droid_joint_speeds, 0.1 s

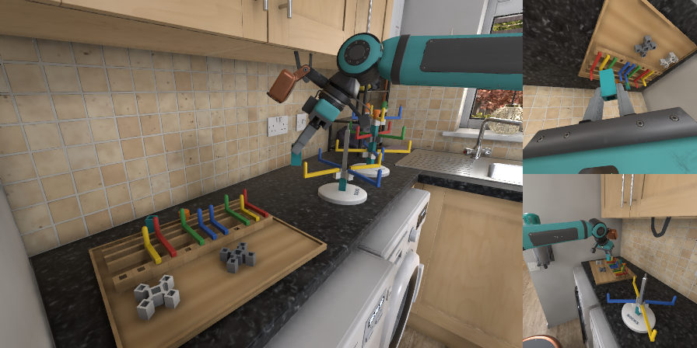R joints -29 -5 90 15 64 -27, 609 358 237, 34 45 -83, -79 61 1, 23. Base. Camera 132 698 363, 85 -43 -31, -46 -89 -2

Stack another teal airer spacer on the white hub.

[0.46, 0.03, -0.21, 0.14, 0.26, -0.19, 1.00, 0.000, 0.000, 0.00]
